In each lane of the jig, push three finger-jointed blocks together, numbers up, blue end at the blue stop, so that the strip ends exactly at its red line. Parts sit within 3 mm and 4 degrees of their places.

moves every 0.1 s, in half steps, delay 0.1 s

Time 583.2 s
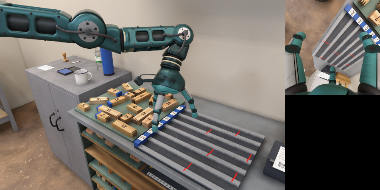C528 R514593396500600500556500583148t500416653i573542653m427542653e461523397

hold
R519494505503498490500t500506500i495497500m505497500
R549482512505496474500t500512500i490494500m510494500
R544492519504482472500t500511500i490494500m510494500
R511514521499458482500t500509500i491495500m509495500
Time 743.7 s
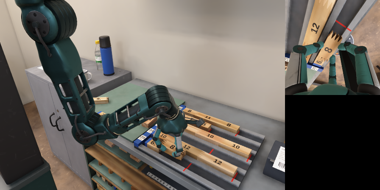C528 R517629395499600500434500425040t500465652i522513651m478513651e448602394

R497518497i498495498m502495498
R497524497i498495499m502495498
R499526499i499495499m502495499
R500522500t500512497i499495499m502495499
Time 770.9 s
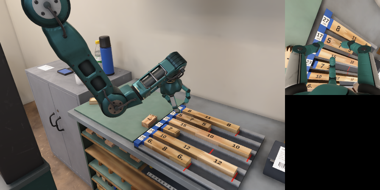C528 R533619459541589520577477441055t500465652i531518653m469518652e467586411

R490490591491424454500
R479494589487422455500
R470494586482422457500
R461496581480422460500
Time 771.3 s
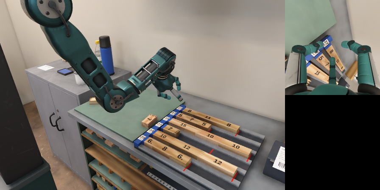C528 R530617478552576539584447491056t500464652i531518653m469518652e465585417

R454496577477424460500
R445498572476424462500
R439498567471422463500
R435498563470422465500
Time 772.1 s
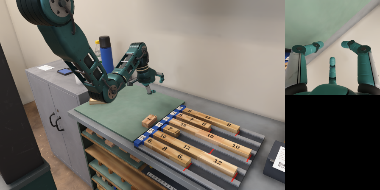C528 R504616506533572560504435576056t500464652i531518653m469518652e455584430

R417502541466422469500
R414504532465422471500
R411506524465422473500
R409506517462422476500
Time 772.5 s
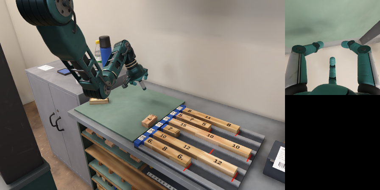C528 R486617513517582555448460576056t500464652i531518653m469518652e449583434

R408508509461422478500
R408510497460422482500
R407512489457422485500
R409512482455424487500
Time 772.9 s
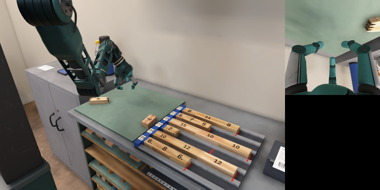C528 R466619513503594534410488542056t500464652i531518653m469518652e442582437

R408514476457424488500
R407514478460422491500
R406514482463420493500
R408514497474424496500
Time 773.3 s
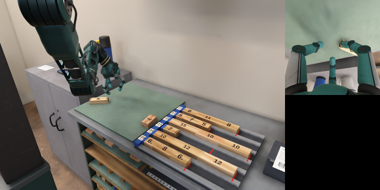C528 R447622507500600506401501489056t500464652i531518653m469518652e434581439

R410514516489430498500
R427520523497446500500
R450530517500464500500
R473528508501480501500
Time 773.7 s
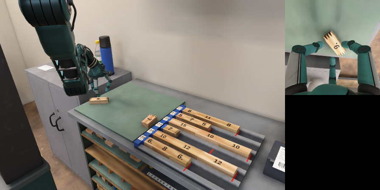C528 R432627511501600500413501451056t500464652i531518653m469518652e429581438

R490516502
hold
hold
R500500500t500499500m499501500
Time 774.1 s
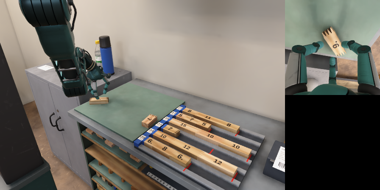C528 R430629511500600501415500448056t500464652i531518653m469518652e429582438

R499508499t500497500i503501499m497502500
R499518499
R499526499499500499500i502501500m498501500
R500528497
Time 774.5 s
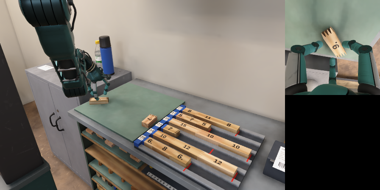C528 R430632511500600500414500448061t500461652i533519652m466520652e428582437

R500522500
R500516500
hold
hold
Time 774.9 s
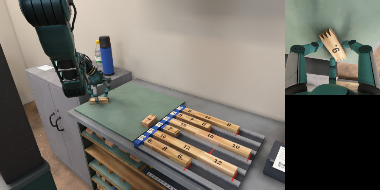C528 R430636511500600500414500448061t500461652i534519653m466520652e428582437

hold
Rt500505500i495497500m505497500
Rt500511500i490494500m509495500
Rt500506500i496498500m504498500
Rt500503499i495497498m505497498
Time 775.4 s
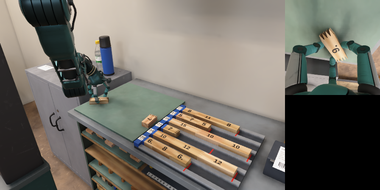C528 R430636511500600500414500448049t500468652i529517653m471517653e428582437

Rt500504498i490494496m508496497
Rt500506497i487493495m510494496
R503482500t500506498
R503452500i489494497
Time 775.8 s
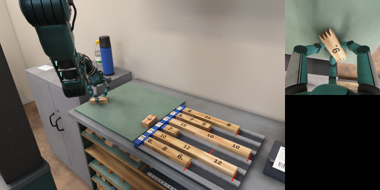C528 R430634511500600500414500448045t500470651i529517652m475515651e428582437

R530438500500504500500i489494496
R578446498499510501500
R617466490499516501500
R634482484500518500500
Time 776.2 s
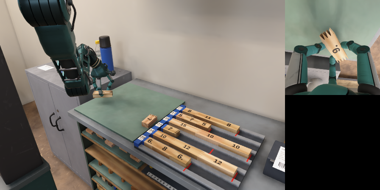C528 R444624510500600500411500454044t500470651i529517652m475514650e434582438

R636496475500518500500
R634500468500518500500m506497498
R630500458500518497500
R626498450500518497500
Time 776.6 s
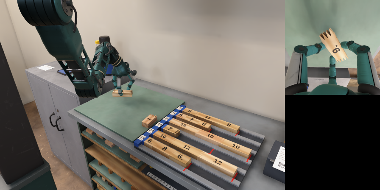C528 R472623504499600500406499466044t500470651i529517652m476514650e444583435

R623500442499518499500
R620500433500518500500
R615500427500518500500
R611500420500518497500
